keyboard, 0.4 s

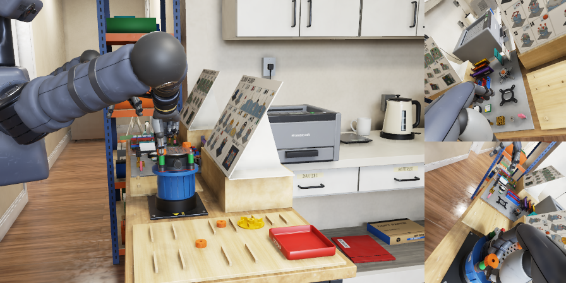R -145 253 1142, -1 100 4, -13 -4 99, 18, tips 15 29 124, 23 62 125, 6 63 125, -10 41 56, -22 41 51. L -320 206 1515, 0 100 0, -85 0 -53, 96, tips 15 12 123, 21 -106 124, 4 -106 125, -13 -107 122, -28 -104 102. Base. Camera 446, 0 20 98, 100 1 0

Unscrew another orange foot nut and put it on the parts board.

R> d1 f1 s1 q38 x15 ring 0 2 -1
